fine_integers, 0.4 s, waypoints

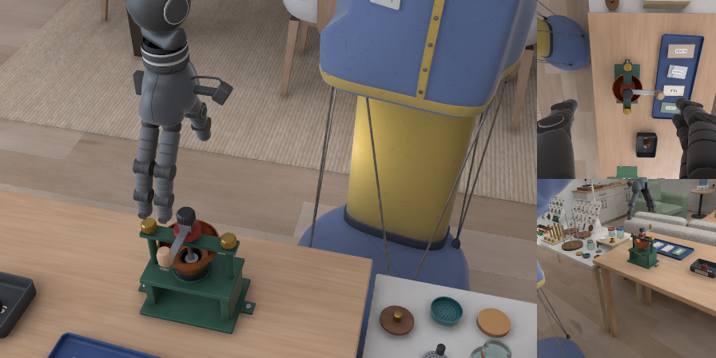R 737 -189 310, 0 0 -100, 99 12 0, 152, tips 0 -92 177, 15 90 178, -15 90 178. Camera 1332 227 925, -68 -31 -67, -41 91 0
73717,-18904,30957,-20804,-23509,15,15230,0,-9218,17657,1517,9043,17763,-1517,9024,17793

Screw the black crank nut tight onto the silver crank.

done
